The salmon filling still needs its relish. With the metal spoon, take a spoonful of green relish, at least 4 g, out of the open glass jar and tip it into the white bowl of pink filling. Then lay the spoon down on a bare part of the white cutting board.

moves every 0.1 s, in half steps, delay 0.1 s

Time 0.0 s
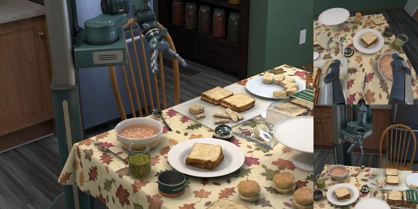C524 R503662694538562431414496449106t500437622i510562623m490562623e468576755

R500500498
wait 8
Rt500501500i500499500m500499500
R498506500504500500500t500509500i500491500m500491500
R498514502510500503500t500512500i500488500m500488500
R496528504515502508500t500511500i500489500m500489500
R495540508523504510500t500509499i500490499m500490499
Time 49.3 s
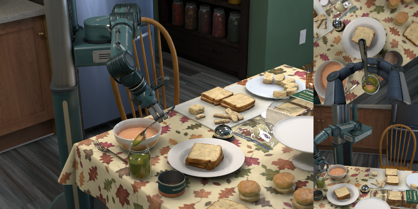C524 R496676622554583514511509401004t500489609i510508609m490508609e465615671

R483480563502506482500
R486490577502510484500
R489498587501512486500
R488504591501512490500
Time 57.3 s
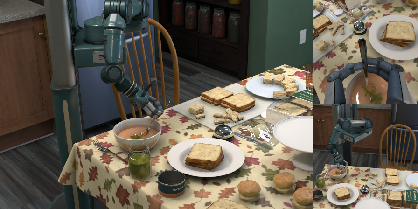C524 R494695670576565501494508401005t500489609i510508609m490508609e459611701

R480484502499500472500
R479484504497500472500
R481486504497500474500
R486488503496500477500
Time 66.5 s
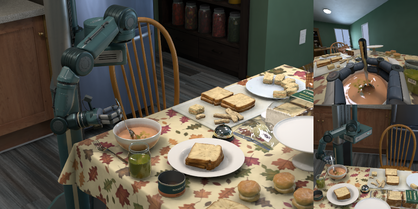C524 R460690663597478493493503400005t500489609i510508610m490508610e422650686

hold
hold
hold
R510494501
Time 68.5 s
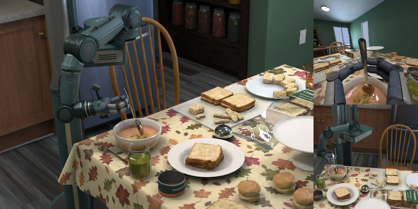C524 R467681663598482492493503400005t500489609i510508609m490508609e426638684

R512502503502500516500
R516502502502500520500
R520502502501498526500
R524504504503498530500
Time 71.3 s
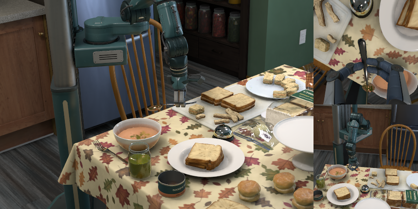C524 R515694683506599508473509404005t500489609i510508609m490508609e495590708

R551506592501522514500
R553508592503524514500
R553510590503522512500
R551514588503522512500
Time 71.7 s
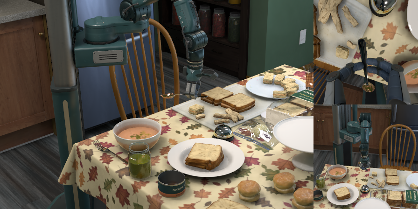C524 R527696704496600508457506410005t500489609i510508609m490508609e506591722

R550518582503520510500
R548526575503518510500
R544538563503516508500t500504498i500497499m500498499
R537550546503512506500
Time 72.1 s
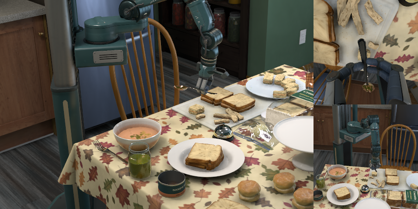C524 R538700722489599511444502417005t500489609i510508609m490508609e516597733

R526556523
R514560503500502500500
R506558497
R502552498
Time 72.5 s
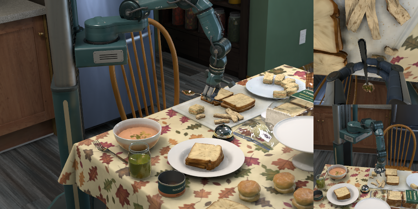C524 R545712729486598512439501421005t500489609i510508609m490508609e523609735

R500540498
R500530500
R498520500
R498514498
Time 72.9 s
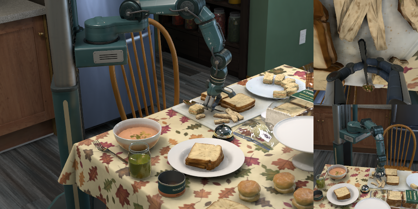C524 R545722729486598512439501421005t500489609i510508609m490508609e525617734

hold
hold
R498502500t500503498i500498499
R496504498t500501500i500499500m500499500
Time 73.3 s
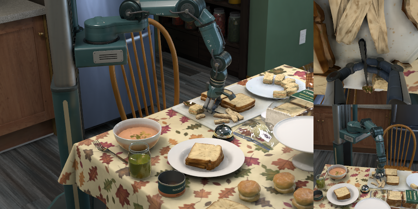C524 R545724729486598512439501421005t500489609i510508609m490508609e526619734

Rt500499500i500501500m500501500
Rt500498500i500502500m500503500
Rt500496500i500504500m500504500
Rt500495500i500505500m500505500
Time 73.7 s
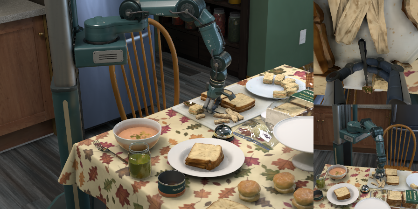C524 R545724728487598512439501421006t500488608i510508609m490509609e526619733

Rt500493501i500508500m500506500
Rt500496500m500505500
Rt500499500i500506501
Ri500505501
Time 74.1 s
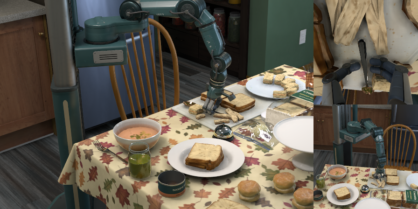C524 R545725728486598512439501421019t500482608i510515609m490515609e525619733

hold
hold
hold
Ri500501501
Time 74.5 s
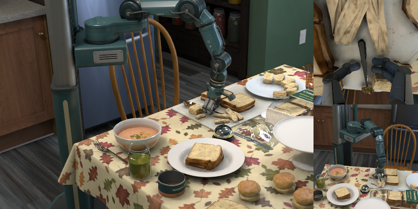C524 R545724728486598512439501421020t500482608i510518609m490516609e526619733

hold
R496500498i500500501
hold
Ri500500501
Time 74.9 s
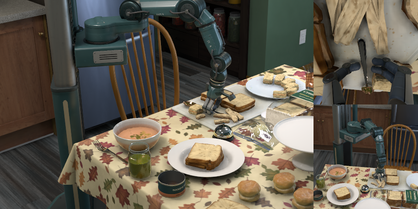C524 R545724728486598512439501421020t500483608i510518609m490516609e525619733

R496500500
Ri500500501
hold
R498494500
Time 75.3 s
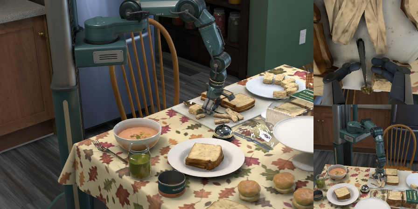C524 R545724728486598512439501421020t500483608i510517609m490516609e525619733

R498484500
R498472498
R498458498i500499499
R496442500
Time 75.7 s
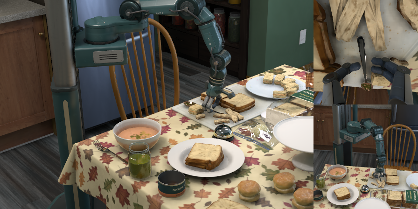C524 R544721728486598512439501421020t500483608i510518610m490516609e525616733

R490422503
R483412504
R482414502e468436519
R484432502
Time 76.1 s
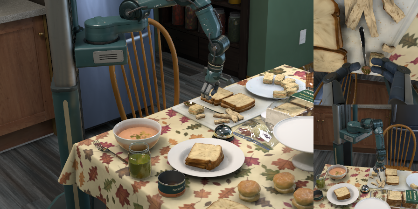C524 R543706729487598512439502421020t500483608i510517609m490516609e521602736

R488454501
R494476499
hold
R498498498
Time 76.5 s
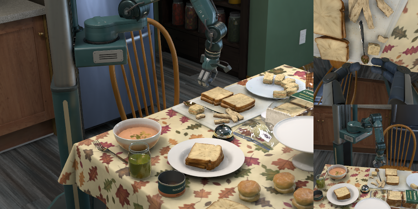C524 R540695729487598512439502421020t500483608i510517609m490516609e516594738

hold
hold
hold
hold
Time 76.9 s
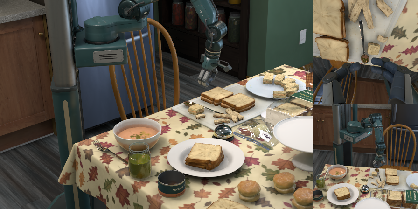C524 R540694729486598512439501421020t500483608i510517609m490516609e516594738

hold
hold
hold
hold
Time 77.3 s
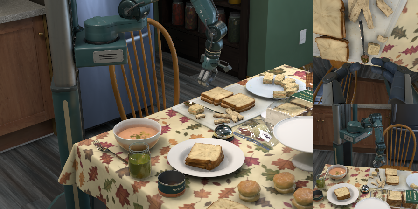C524 R540694729486598512439501421020t500483608i510517609m490516609e516594738

hold
hold
hold
hold
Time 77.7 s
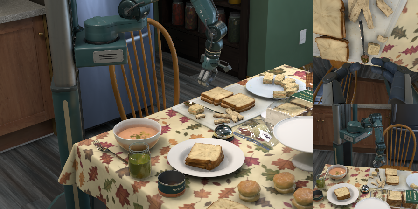C524 R540694729486598512439501421020t500483608i510517609m490516609e516594738

hold
hold
hold
hold
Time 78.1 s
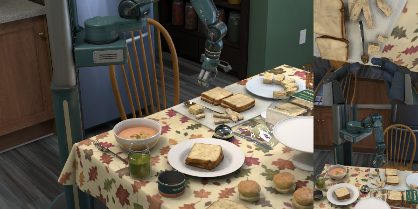C524 R540694729486598512439501421020t500483608i510517609m490516609e516594738

done
